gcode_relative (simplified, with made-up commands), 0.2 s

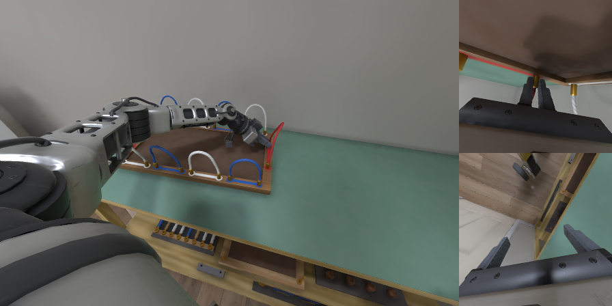R 300 -291 1053, 0 0 -100, 56 83 0, 110. L 625 234 886, 51 -59 -63, 76 65 0, 12. Base. Head 35 41. Camera 109 49 1297, 61 44 -66, 58 -81 0

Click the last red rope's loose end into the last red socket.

T2 G91 G1 X0.9 Y0.7 Z2.0 A0.0 B0.0 C0.0 S0.0
